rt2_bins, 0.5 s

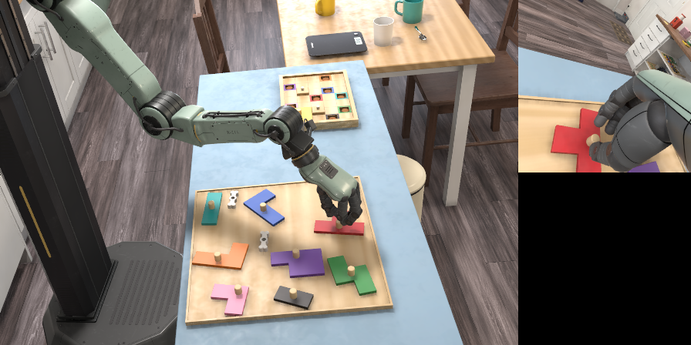R 748 -270 858, 0 0 -100, 88 -47 0, 22, tips 20 36 149, 30 77 150, 8 77 150, -13 49 80. Base. Camera 747 -1364 1848, -13 78 -61, 99 9 -9

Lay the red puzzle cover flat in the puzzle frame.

0 128 128 112 126 128 126 205 128 128 128 128 128 128 128 128 128 128 128 128 128 128 128
